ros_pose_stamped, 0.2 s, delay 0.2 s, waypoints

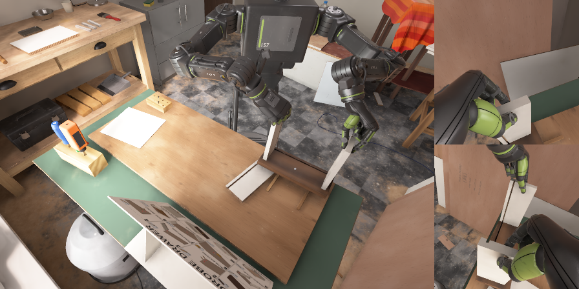R 518 -38 1074, -33 23 -92, 57 82 0, 0, tips 15 37 123, 16 60 125, 7 45 62, -10 43 56, -22 42 51. L 640 156 1074, 36 -24 -90, -56 -83 0, 2, tips 16 -35 124, 16 -58 126, 7 -45 63, -10 -42 56, -22 -42 51. Base. Camera 1116 -229 1594, -67 -1 -74, -3 100 1
right_pose: {position: {x: 0.5182, y: -0.0377, z: 1.0737}, orientation: {x: -0.295, y: -0.934, z: -0.061, w: 0.194}}
right_gripper: {position: 0.0004}
right_thumb: {thumb_x: 0.0152, thumb_y: 0.0368, thumb_z: 0.1234}
right_index: {index_x: 0.0156, index_y: 0.0597, index_z: 0.1252}
right_middle: {middle_x: 0.0067, middle_y: 0.0448, middle_z: 0.0625}
right_ring: {ring_x: -0.0100, ring_y: 0.0433, ring_z: 0.0556}
right_little: {little_x: -0.0220, little_y: 0.0417, little_z: 0.0507}
left_pose: {position: {x: 0.6398, y: 0.1555, z: 1.0736}, orientation: {x: 0.932, y: -0.287, z: 0.211, w: 0.063}}
left_gripper: {position: 0.0017}
left_thumb: {thumb_x: 0.0156, thumb_y: -0.0348, thumb_z: 0.1238}
left_index: {index_x: 0.0158, index_y: -0.0576, index_z: 0.1256}
left_middle: {middle_x: 0.0067, middle_y: -0.0453, middle_z: 0.0628}
left_ring: {ring_x: -0.0104, ring_y: -0.0423, ring_z: 0.0561}
left_little: {little_x: -0.0220, little_y: -0.0419, little_z: 0.0507}
base: {forward: 0.0000, left: 0.0000, turn_left: 0.000}

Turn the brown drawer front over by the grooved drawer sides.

right_pose: {position: {x: 0.5169, y: -0.0380, z: 1.0675}, orientation: {x: -0.302, y: -0.932, z: -0.060, w: 0.192}}
right_gripper: {position: 0.0006}
right_thumb: {thumb_x: 0.0229, thumb_y: 0.0747, thumb_z: 0.1024}
right_index: {index_x: 0.0241, index_y: 0.0196, index_z: 0.1010}
right_middle: {middle_x: 0.0067, middle_y: 0.0449, middle_z: 0.0624}
right_ring: {ring_x: -0.0103, ring_y: 0.0427, ring_z: 0.0557}
right_little: {little_x: -0.0214, little_y: 0.0412, little_z: 0.0510}
left_pose: {position: {x: 0.6397, y: 0.1572, z: 1.0686}, orientation: {x: 0.931, y: -0.291, z: 0.210, w: 0.064}}
left_gripper: {position: 0.0000}
left_thumb: {thumb_x: 0.0204, thumb_y: -0.0741, thumb_z: 0.1014}
left_index: {index_x: 0.0254, index_y: -0.0152, index_z: 0.0987}
left_middle: {middle_x: 0.0066, middle_y: -0.0445, middle_z: 0.0635}
left_ring: {ring_x: -0.0106, ring_y: -0.0424, ring_z: 0.0560}
left_little: {little_x: -0.0212, little_y: -0.0407, little_z: 0.0520}
base: {forward: -0.0002, left: 0.0001, turn_left: 0.001}
